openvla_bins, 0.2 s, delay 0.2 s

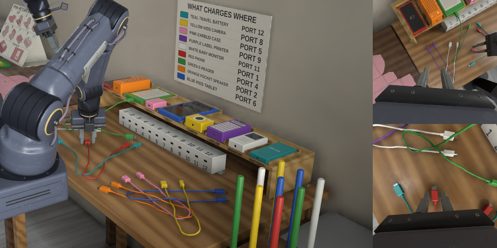R -340 53 1728, -16 73 66, 96 -5 28, 28. L -481 -272 1869, 29 88 37, 9 36 -93, 30. Base. Camera 696, 5 -93 -35

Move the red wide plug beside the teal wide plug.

128 128 128 128 128 128 0 128 128 128 128 128 128 71 128 128 128
